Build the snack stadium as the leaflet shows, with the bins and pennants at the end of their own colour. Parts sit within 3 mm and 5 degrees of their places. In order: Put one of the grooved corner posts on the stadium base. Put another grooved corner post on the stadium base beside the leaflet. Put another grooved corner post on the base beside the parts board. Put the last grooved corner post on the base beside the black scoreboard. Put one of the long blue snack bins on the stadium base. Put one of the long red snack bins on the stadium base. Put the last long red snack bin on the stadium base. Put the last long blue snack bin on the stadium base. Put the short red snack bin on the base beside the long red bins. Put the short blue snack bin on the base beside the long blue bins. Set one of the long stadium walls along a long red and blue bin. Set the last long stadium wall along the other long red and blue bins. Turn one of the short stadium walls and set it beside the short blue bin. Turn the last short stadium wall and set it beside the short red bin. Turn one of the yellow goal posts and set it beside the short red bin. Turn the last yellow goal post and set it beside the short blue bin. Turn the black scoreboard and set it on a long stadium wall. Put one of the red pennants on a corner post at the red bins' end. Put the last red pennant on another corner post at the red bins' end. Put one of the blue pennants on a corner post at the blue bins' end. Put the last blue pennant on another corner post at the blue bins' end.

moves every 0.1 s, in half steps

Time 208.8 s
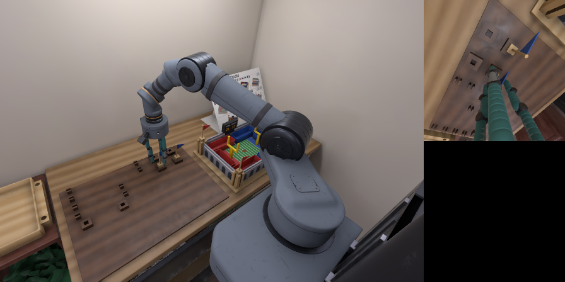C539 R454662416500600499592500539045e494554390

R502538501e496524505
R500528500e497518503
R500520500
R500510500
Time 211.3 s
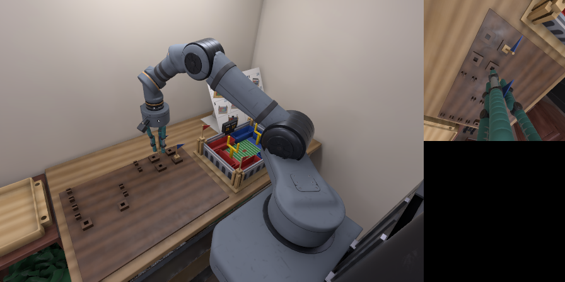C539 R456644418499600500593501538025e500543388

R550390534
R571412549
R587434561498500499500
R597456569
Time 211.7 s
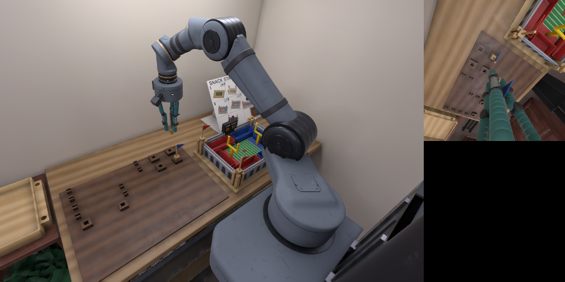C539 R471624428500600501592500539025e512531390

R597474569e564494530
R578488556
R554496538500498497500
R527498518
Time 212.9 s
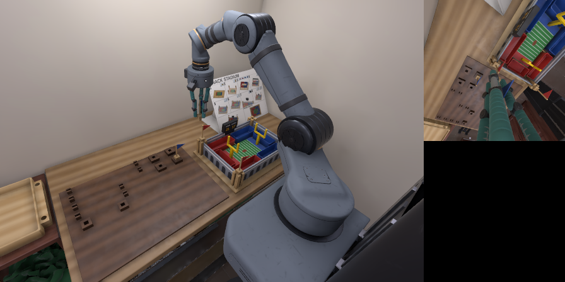C539 R496620446501600501592498539025e533530404

B500441500
B500439500
B500441500
B500446500
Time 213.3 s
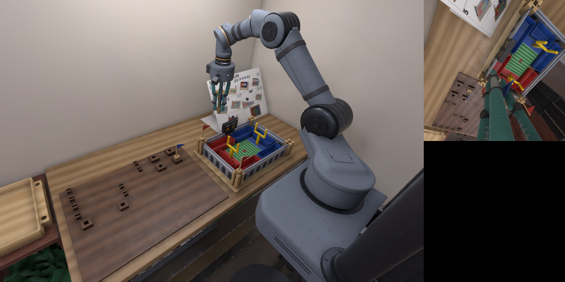C539 R520620464501600500592499539025e554530420

B500454500
B500466500
B500479500
hold
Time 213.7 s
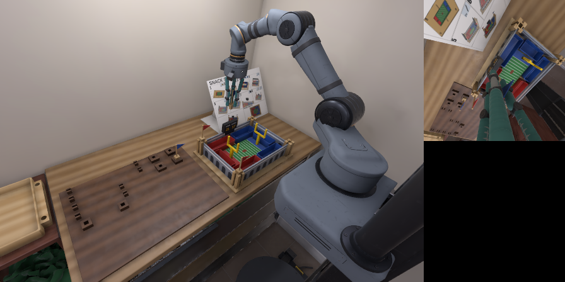C539 R533620474500600500592500539025e567530430

hold
hold
hold
hold
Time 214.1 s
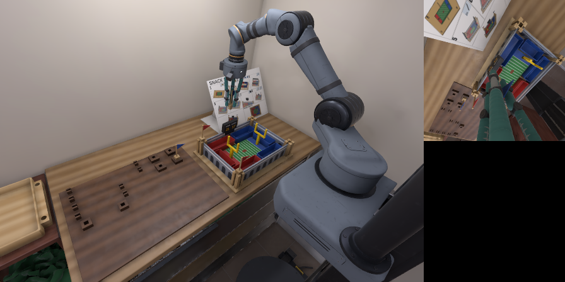C539 R532620473501600500592499539025e567530430

hold
hold
hold
R523500517
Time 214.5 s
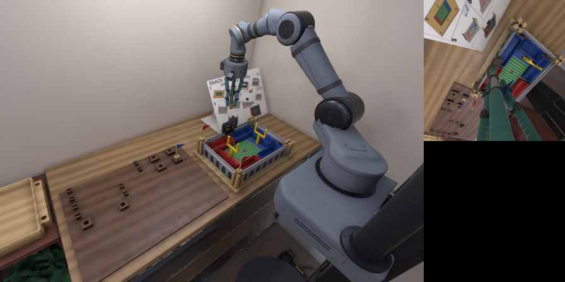C539 R533620474501600500592499539025e567530430

R551502535
R581506556499500502500
R601514570500498500500
R605526574
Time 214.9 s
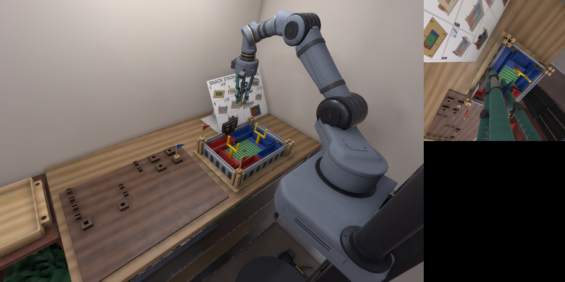C539 R549621485501600500592499540025e575532436

R600542571
R580568557
R559588542
R532582522
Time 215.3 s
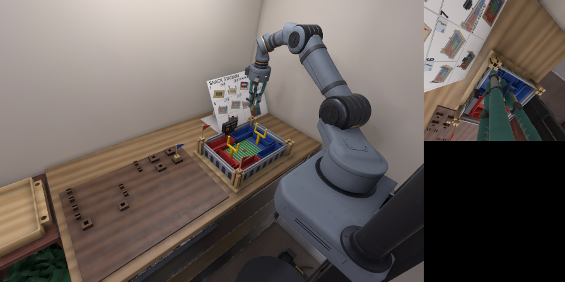C539 R567635497501600499592499540025e584542446

R509562508
R498532499
R497510497502500501500
hold
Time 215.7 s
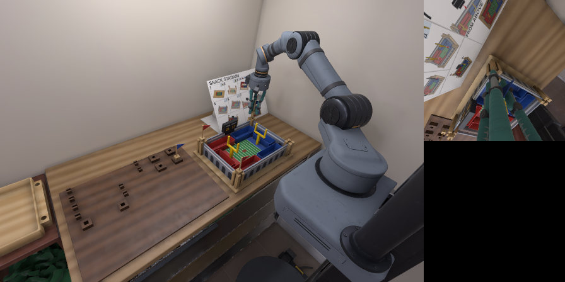C539 R568644498501600500591499540025e585546448

hold
hold
R500504500
R503508500499502502500
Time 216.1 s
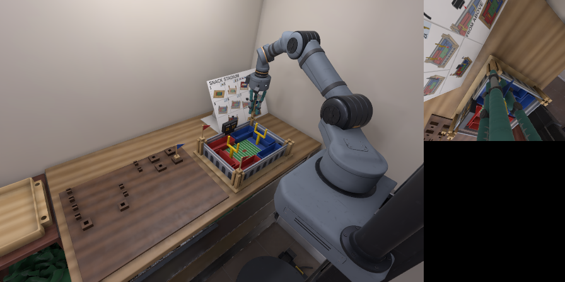C539 R568644498501600500591499540025e585546448

R504510501500504503500
R503510503
R500510500
R498510499
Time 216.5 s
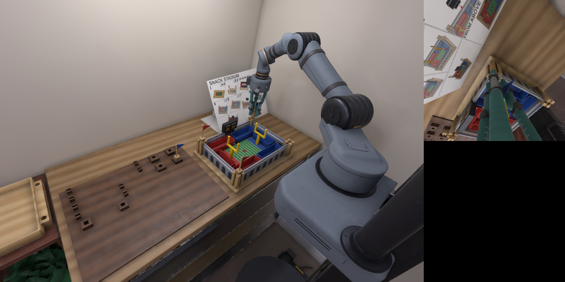C539 R569646498499600500592500539025e586547448

R498510499
R500510500
R500512500
R500512500
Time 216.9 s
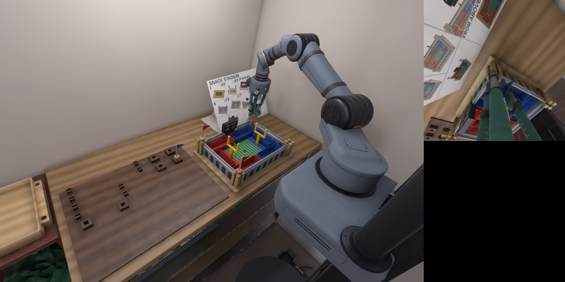C539 R568648498500600500592500539025e585549449

R500510500e504512501
R500508500
R500506500
hold
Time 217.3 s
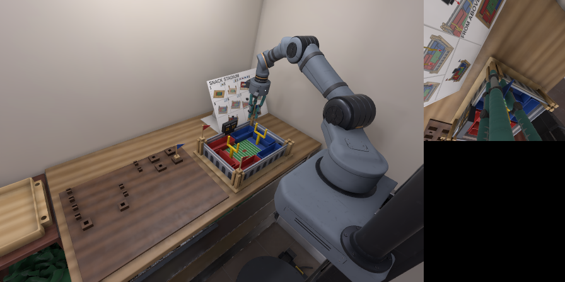C539 R569650498500600500592500539025e586550449

hold
R500502500500500500514
hold
R500502500
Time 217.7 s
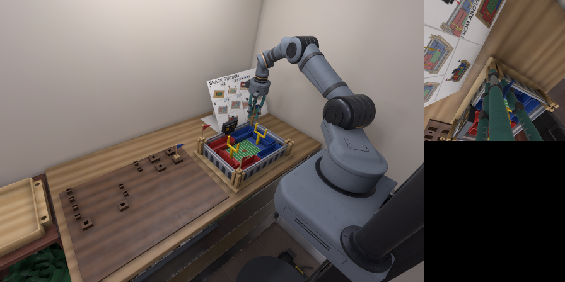C539 R568651498500600500592500539036e586550449

hold
hold
hold
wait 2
R500472500
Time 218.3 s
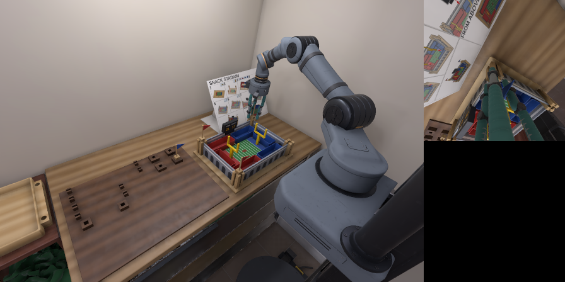C539 R569650498500600500592500539039e586550449

R500442500
R498410499
R490392494
R459406474
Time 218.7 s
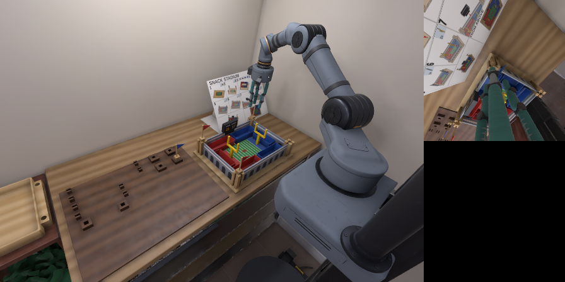C539 R567630498499600501592500539039e586541445

R426436448
R403466431
R396484425497500497506
R396494425e443488462
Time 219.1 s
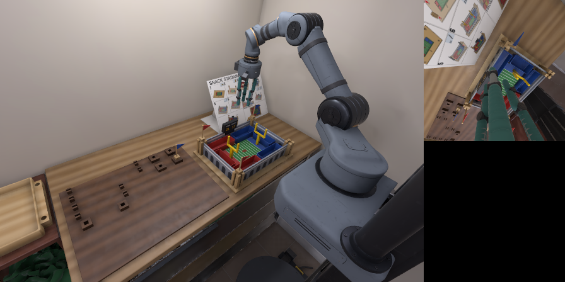C539 R546623483500600500592500539043e576532436

R397500426e444494463
R399502425e442494464
R396502425e439496464
R394504424e438504465
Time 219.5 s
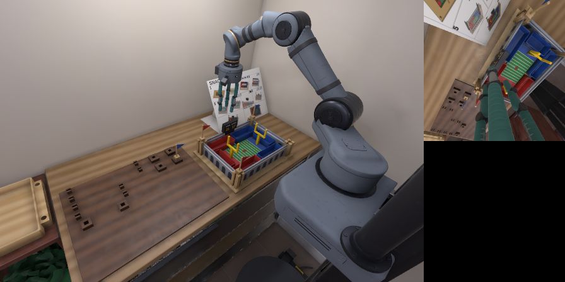C539 R524623467500600500592500539045e563531428

R396506425500498500500
R397506426
R397506426
R397510426
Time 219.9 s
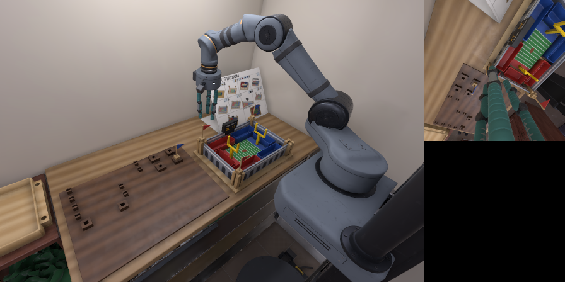C539 R501625450500600500592500539045e548533420

R397512426
R397516426
R400524429
R414544438
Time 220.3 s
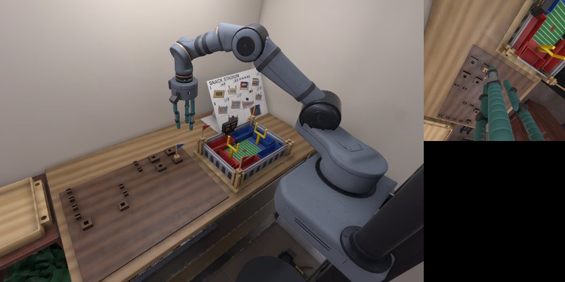C539 R479629434501600500592500539045e531539411

R430562449
R461564472e464548490
R487554494e487538502
R502532504
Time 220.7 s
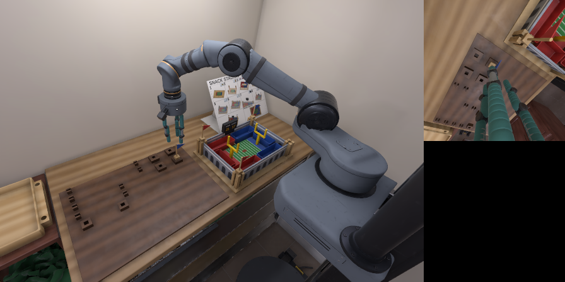C539 R471642429501600500592499539045e522548408

hold
hold
hold
R499520502
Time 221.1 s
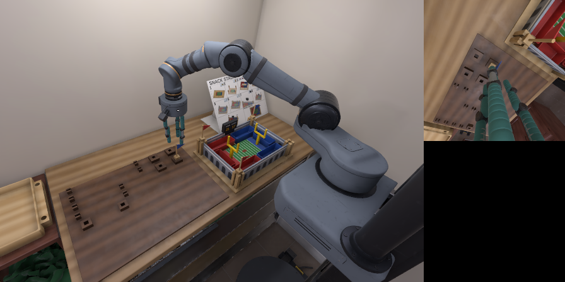C539 R471643429500600500592500539045e523549409

R497542503498502499500
R499556502
R497562500
R500564500502500501500
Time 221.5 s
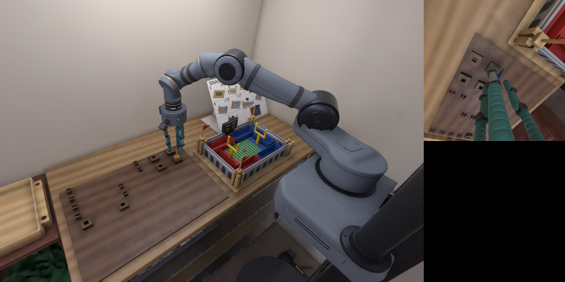C539 R471656429501600499592499539045e520556410

R501560498
R501550498
R500538500
R500528500
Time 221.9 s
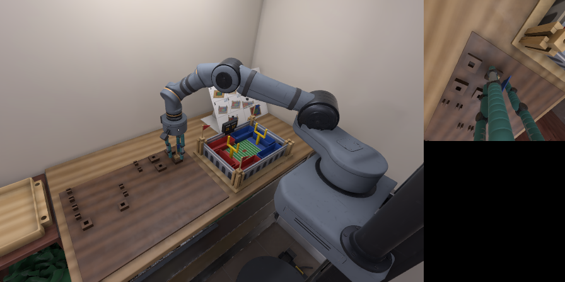C539 R471666429501600500592500539045e518563410

R500520500
R500510500
hold
hold
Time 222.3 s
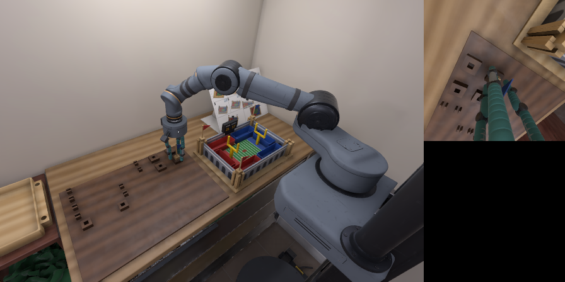C539 R471668429500600500592500539045e518565410

R502500501500500500473
hold
hold
hold
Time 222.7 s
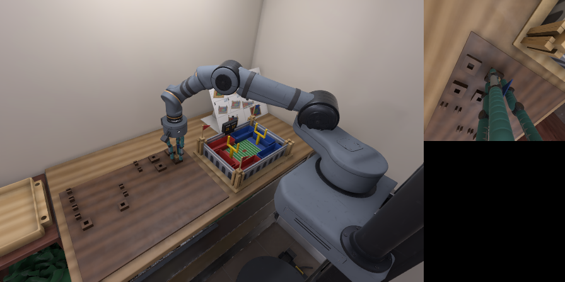C539 R471668429500600500592500539027e518565410

hold
hold
hold
R498500499500500500492
hold
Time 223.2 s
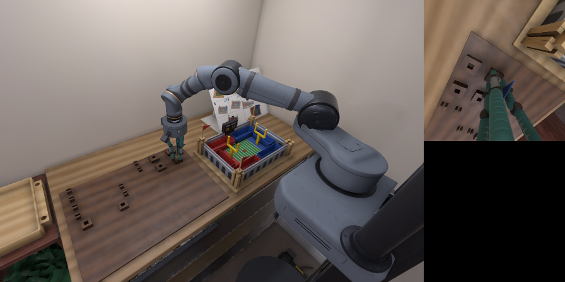C539 R471668429500600500592500539025e518565410

hold
hold
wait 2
R500484500
R500464500
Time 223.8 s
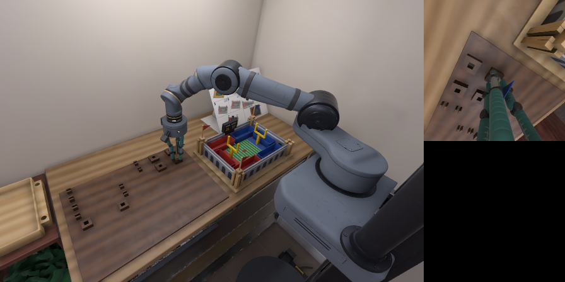C539 R471667429500600500592500539025e518564410

R500444500
R503428500
R512404502
R527386505e538430498
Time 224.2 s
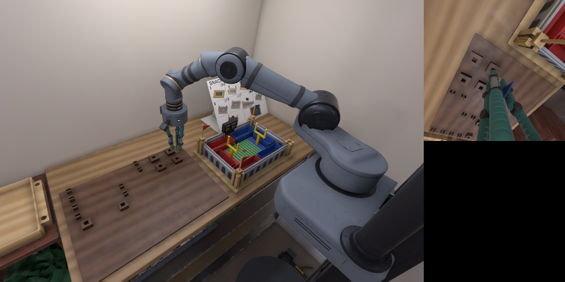C539 R472651430499600500592500539025e522552409

R553388508e557422501
R576402512e568418503
R599426516e587426506
R614448518497498497500
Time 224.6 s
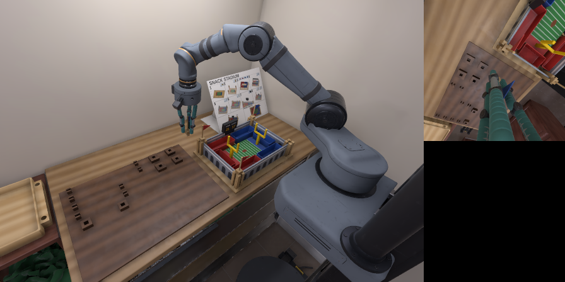C539 R487629432499600501592501539025e538535409

R625468519
R629482520
R628494519
R628500519498498496500
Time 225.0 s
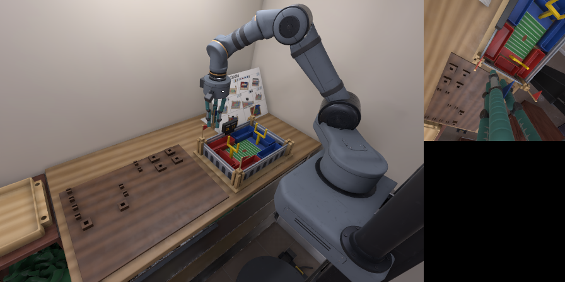C539 R514625436499600500592501539025e560524410

R629506518
R629508520
R628510519498498499500
R626512518
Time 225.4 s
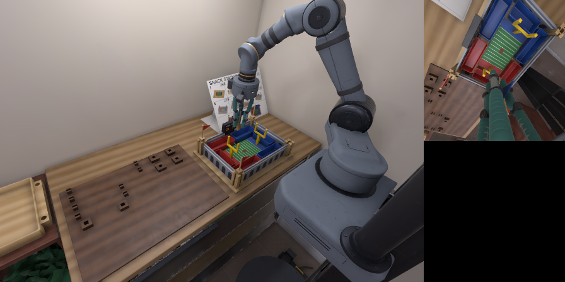C539 R542626440500600499591500541025e579518411

R626514518
R627516521
R627518521500498497500
R625520519
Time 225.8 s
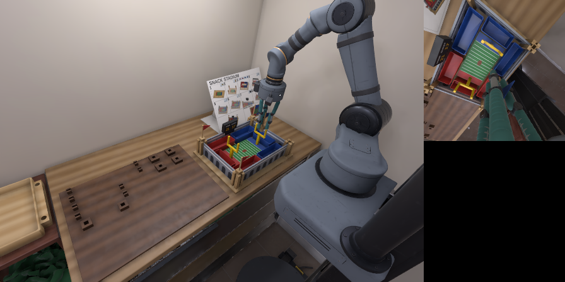C539 R570630444500600499591500542025e596516411

R624522518498498499500e572510508
R624526518
R621532518
R608540515
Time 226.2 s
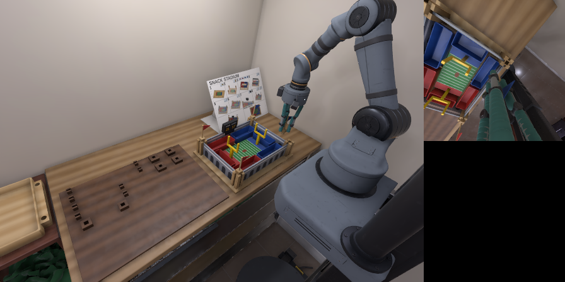C539 R597636448500600498590501543025e611518414

R570546510
R533544504
R509528502
hold
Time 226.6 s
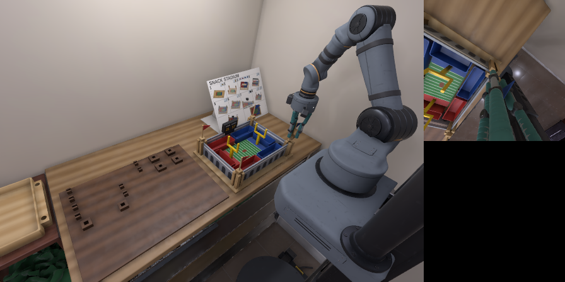C539 R607645450501600498590500543025e616523419

hold
hold
hold
R498504499
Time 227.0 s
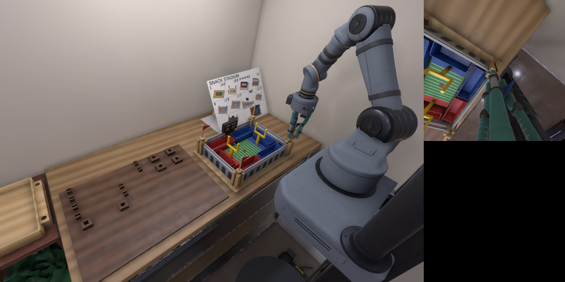C539 R607645450501600498590500543025e615523419

R500508497503498500500
R500510497
R500510497502500501500
R500510500
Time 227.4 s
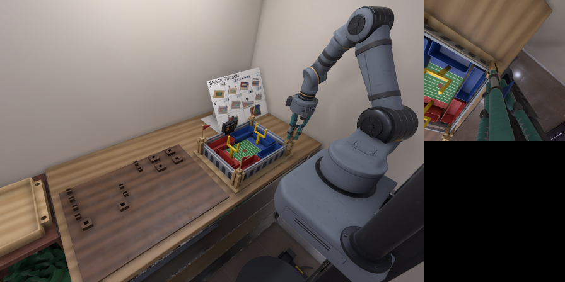C539 R607646449501600500590499544025e615523419

R499510502
R500512500
R500512500
R500510500
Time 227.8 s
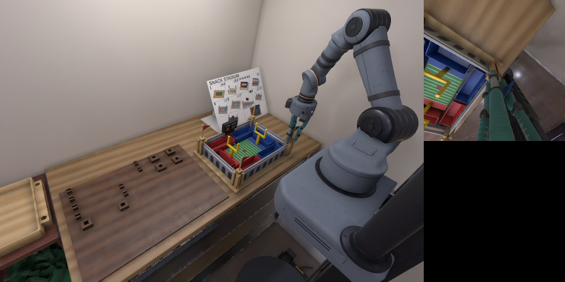C539 R607649449501600500590500544025e615525421

R500510500
hold
hold
hold
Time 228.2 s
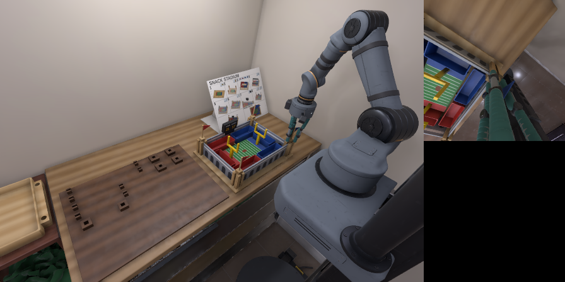C539 R607650449501600500590499544025e615526421

R500500500500500500514
hold
hold
hold
